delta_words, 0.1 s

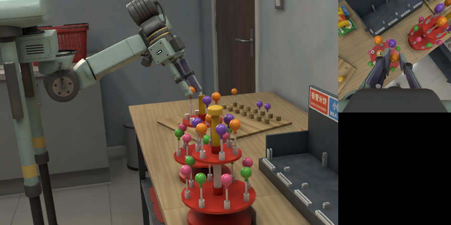R 37 275 1159, 45 86 -25, -45 -2 -89, 22. Base. Camera 544, -2 28 96, 100 6 0

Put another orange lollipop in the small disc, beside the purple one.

R down 15 tipnear 1 ccw 1 close 5 B500500500
